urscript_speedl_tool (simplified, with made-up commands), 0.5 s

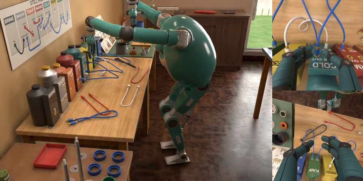R -33 521 2047, 0 100 -1, 12 -1 -99, 20, tips 0 -19 146, 12 18 147, -12 18 147. L -321 641 1804, -8 100 1, -13 0 -99, 27, tips 0 23 146, 12 -21 147, -12 -21 147. Base. Camera 821, -1 45 89, 100 2 0

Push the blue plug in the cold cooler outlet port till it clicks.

right: speedl(in_tool([0.000, 0.000, 0.000, 0.00, 0.00, 0.00]), a=5)
right: rq_move(216)
right: set_thumb([0.000, 0.000, 0.000])
right: set_index([0.000, 0.000, 0.000])
right: set_middle([0.000, 0.000, 0.000])
left: speedl(in_tool([-0.008, 0.000, 0.025, 0.00, 0.00, 0.00]), a=5)
left: rq_move(200)
left: set_thumb([0.000, 0.000, 0.000])
left: set_index([0.000, 0.000, 0.000])
left: set_middle([0.000, 0.000, 0.000])
set_base([0.000, 0.000, 0.000])
